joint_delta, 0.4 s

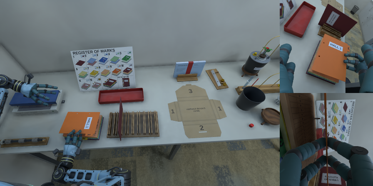R joints 21 23 -92 103 -66 -87 100, 404 -21 88, 100 1 -7, 7 0 100, 0, tips 18 -5 129, 19 6 130, -19 6 130, -19 -4 131. L joints 42 21 -12 75 -94 97 -128, 553 118 240, -1 -87 -49, -87 -24 43, 112, tips 19 66 131, 19 -66 131, -19 -66 131, -19 66 131. Torso joints 740. Base. Camera 106 -427 909, 58 6 -81, 6 -100 -3

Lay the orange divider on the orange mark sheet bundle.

R499502500500501502502500t500526482i500460463m500460463r500541462 L500500500500500500500500 B500500500
